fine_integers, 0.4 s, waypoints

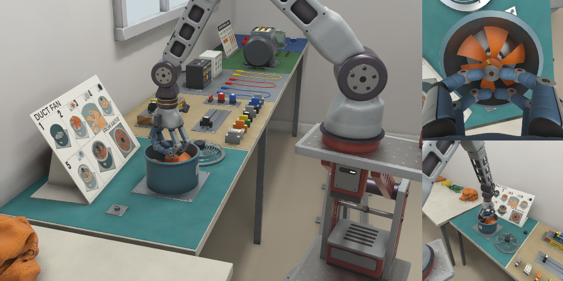R 427 -488 110, 0 -1 -100, 12 99 -1, 23, tips 19 -21 131, 18 18 131, -18 9 128, -18 -9 128. Base. Camera 1486 264 713, -80 -45 -40, -50 87 0
42712,-48834,11047,1924,31349,-145,2344,1855,-2096,13089,1842,1848,13069,-1842,931,12772,-1842,-920,12781,0,0,0

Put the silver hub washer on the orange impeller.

42891,-48939,11015,1926,31366,-149,890,1853,-1667,12880,1842,1239,12814,-1842,958,12761,-1842,-947,12770,-2,-5,-1
